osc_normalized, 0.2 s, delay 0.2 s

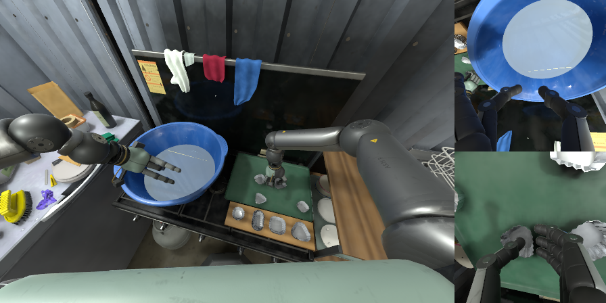R 526 -282 727, -9 -23 -97, 37 90 -25, 17, tips 0 -18 144, 23 16 146, 0 17 146, -23 17 146. L 475 253 1005, 42 -28 -87, 57 82 1, 27, tips 0 23 145, 23 -102 129, 0 -21 146, -23 -103 129. Base. Head -2 50. Camera 132 -2 1479, 64 -2 -77, -3 -100 0

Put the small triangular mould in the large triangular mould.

[-0.007, -0.005, -0.008, -0.035, 0.017, 0.000, 0.79, 0.000, -0.012, 0.002, 0.000, 0.009, 0.001, 0.000, -0.003, 0.009, 0.000, -0.007, 0.002, 0.000, 0.000, 0.000, 0.000, 0.000, 0.000, 0.57, 0.000, 0.000, 0.000, 0.000, 0.000, 0.000, 0.000, 0.000, 0.000, 0.000, 0.000, 0.000, 0.000, 0.000, 0.000, 0.000, 0.000]
